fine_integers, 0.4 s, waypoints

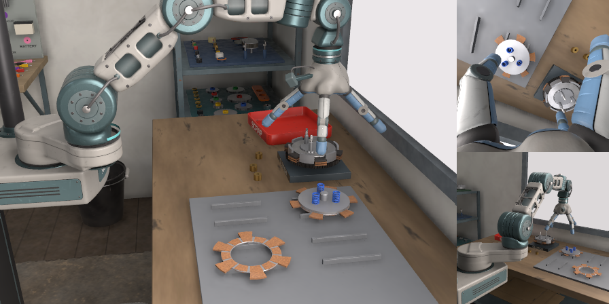R 669 -84 154, 0 0 -100, 29 96 0, 159, tips 0 -89 158, 124 0 138, 0 89 158, -124 0 138. Base. Camera 355 -1121 582, 9 91 -41, 99 -11 -2
66917,-8396,15421,4635,31047,-66,15917,0,-8926,15771,12392,0,13787,0,8892,15799,-12402,0,13814,0,0,0

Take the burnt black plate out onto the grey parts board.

68808,4527,13852,-90,31412,-2,15959,0,-8959,15762,12360,0,13825,0,8902,15791,-12415,0,13849,13,0,-2
